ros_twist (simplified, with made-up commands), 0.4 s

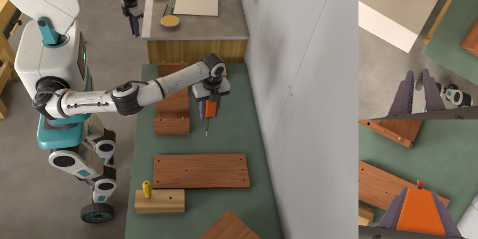R 614 -256 246, 0 0 -100, 99 16 0, 42. L 356 375 208, 1 0 -100, 50 -87 0, 18. Base. Camera 398 -1000 1180, 8 62 -78, 99 -14 -1

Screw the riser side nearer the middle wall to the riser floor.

right_twist: {linear: {x: 0.000, y: 0.000, z: 0.000}, angular: {x: 0.00, y: 0.00, z: 0.00}}
right_gripper: {position: 0.032}
left_twist: {linear: {x: 0.018, y: -0.056, z: -0.010}, angular: {x: 0.00, y: 0.00, z: -0.09}}
left_gripper: {position: 0.042}
cmd_vel: {linear: {x: 0.000, y: 0.000}, angular: {z: 0.000}}
